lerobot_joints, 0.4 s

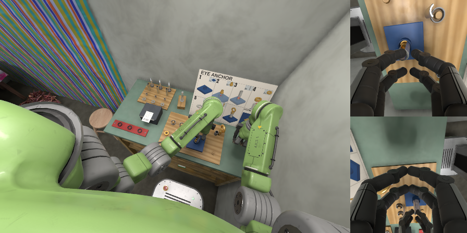R joints 1 -33 83 56 130 135 -48, 445 -203 180, -1 1 -100, -100 6 1, 0, tips 18 -8 144, 18 6 143, -18 7 143, -18 -6 143. L joints -31 -3 42 67 54 -139 -104, 439 -19 125, -5 2 -100, 99 -15 -5, 7, tips 18 11 147, 18 -12 147, -18 -10 146, -18 10 146. Torso joints 818. Base. Camera 97 20 848, 48 16 -86, 32 -95 0
{"right_j1.pos": 0.9, "right_j2.pos": -32.9, "right_j3.pos": 83.1, "right_j4.pos": 56.0, "right_j5.pos": 129.8, "right_j6.pos": 135.2, "right_j7.pos": -48.2, "right_grip.pos": 0, "right_thumb_x.pos": 18.4, "right_thumb_y.pos": -8.1, "right_thumb_z.pos": 143.9, "right_index_x.pos": 18.4, "right_index_y.pos": 5.5, "right_index_z.pos": 142.7, "right_middle_x.pos": -18.4, "right_middle_y.pos": 6.7, "right_middle_z.pos": 143.2, "right_ring_x.pos": -18.4, "right_ring_y.pos": -6.2, "right_ring_z.pos": 143.3, "left_j1.pos": -30.6, "left_j2.pos": -2.8, "left_j3.pos": 42.0, "left_j4.pos": 66.7, "left_j5.pos": 54.3, "left_j6.pos": -139.5, "left_j7.pos": -103.9, "left_grip.pos": 6, "left_thumb_x.pos": 18.4, "left_thumb_y.pos": 11.2, "left_thumb_z.pos": 146.7, "left_index_x.pos": 18.4, "left_index_y.pos": -11.8, "left_index_z.pos": 147.1, "left_middle_x.pos": -18.4, "left_middle_y.pos": -9.7, "left_middle_z.pos": 145.9, "left_ring_x.pos": -18.4, "left_ring_y.pos": 9.7, "left_ring_z.pos": 145.9, "t1.pos": 817.5, "forward.pos": 0.0, "left.pos": 0.0, "turn_left.pos": 0.0}

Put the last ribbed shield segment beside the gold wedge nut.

{"right_j1.pos": -9.9, "right_j2.pos": -26.9, "right_j3.pos": 76.2, "right_j4.pos": 56.3, "right_j5.pos": 131.2, "right_j6.pos": 133.4, "right_j7.pos": -35.6, "right_grip.pos": 8, "right_thumb_x.pos": 18.4, "right_thumb_y.pos": -13.1, "right_thumb_z.pos": 146.9, "right_index_x.pos": 18.4, "right_index_y.pos": 12.5, "right_index_z.pos": 146.7, "right_middle_x.pos": -18.4, "right_middle_y.pos": 13.0, "right_middle_z.pos": 146.2, "right_ring_x.pos": -18.4, "right_ring_y.pos": -12.6, "right_ring_z.pos": 146.2, "left_j1.pos": -18.4, "left_j2.pos": -11.9, "left_j3.pos": 50.3, "left_j4.pos": 71.9, "left_j5.pos": 60.4, "left_j6.pos": -148.0, "left_j7.pos": -106.8, "left_grip.pos": 8, "left_thumb_x.pos": 18.4, "left_thumb_y.pos": 13.0, "left_thumb_z.pos": 146.8, "left_index_x.pos": 18.4, "left_index_y.pos": -12.7, "left_index_z.pos": 147.4, "left_middle_x.pos": -18.4, "left_middle_y.pos": -12.7, "left_middle_z.pos": 146.9, "left_ring_x.pos": -18.4, "left_ring_y.pos": 12.7, "left_ring_z.pos": 146.9, "t1.pos": 817.5, "forward.pos": -0.2, "left.pos": 0.0, "turn_left.pos": 0.0}
